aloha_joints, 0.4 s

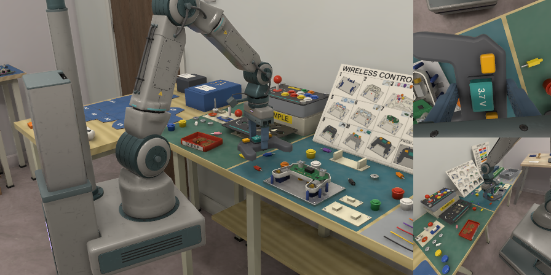R joints -16 16 -4 119 2 45 13, 464 90 99, 0 0 -100, 4 100 0, 65. Torso joints 439. Base. Camera -228 -1049 649, 38 85 -37, 90 -43 -5
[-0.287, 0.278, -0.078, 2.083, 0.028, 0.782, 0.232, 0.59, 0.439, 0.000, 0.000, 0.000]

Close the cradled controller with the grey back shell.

[-0.229, 0.328, -0.216, 2.016, 0.094, 0.800, 0.549, 0.45, 0.439, 0.000, 0.000, 0.000]
